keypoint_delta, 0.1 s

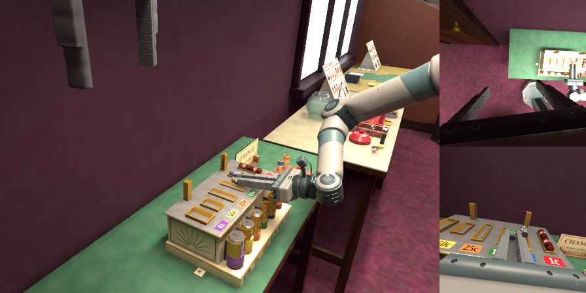R 95 525 877, -85 21 48, 49 0 87, 17. L -123 88 415, 0 100 0, 34 0 94, 128. Base. Camera 673, 2 43 90, 100 -4 0

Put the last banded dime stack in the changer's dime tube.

R500491500509506514492505485 L500500500 B500500500
